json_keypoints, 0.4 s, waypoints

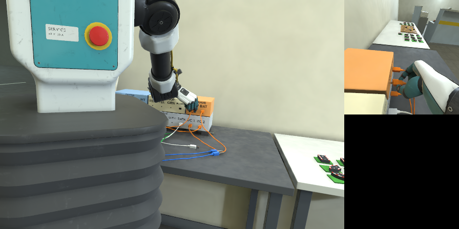R 485 -584 145, 27 -41 -87, -84 -55 0, 3, tips 15 35 124, 16 60 125, 7 45 63, -10 43 56, -22 42 51. Base. Camera -564 31 395, 88 -42 -23, -42 -91 6
{"arm": {"points": [453.1, -534.3, 249.3, 494.7, -577.5, 144.8, 475.7, -590.0, 144.8], "thumb": [14.7, 34.7, 123.9], "index": [16.2, 60.3, 125.4], "middle": [6.8, 44.7, 62.8], "ring": [-10.0, 43.2, 55.9], "little": [-22.0, 41.9, 50.9]}, "base": [0.0, 0.0, 0.000]}

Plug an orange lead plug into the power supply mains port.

{"arm": {"points": [454.4, -535.8, 248.7, 495.5, -579.9, 144.4, 478.8, -590.9, 144.4], "thumb": [20.0, 61.4, 112.2], "index": [20.6, 31.1, 111.5], "middle": [6.7, 44.7, 63.0], "ring": [-10.2, 43.1, 55.6], "little": [-21.4, 41.0, 51.6]}, "base": [0.1, -0.2, 0.000]}
